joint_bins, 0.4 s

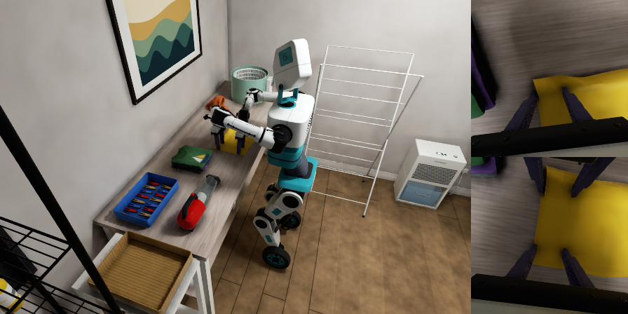R joints 81 12 -87 114 79 -95 100, 331 10 16, 7 -1 -100, 2 -100 1, 61. L joints 108 7 -121 80 -61 67 63, 471 16 17, -7 -2 -100, 3 -100 2, 60. Torso joints 336. Base. Camera -175 1373 1111, 29 -73 -62, -93 -37 0

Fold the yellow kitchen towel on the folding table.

127 128 127 127 127 129 128 121 127 128 127 127 127 127 128 120 128 128 128 128
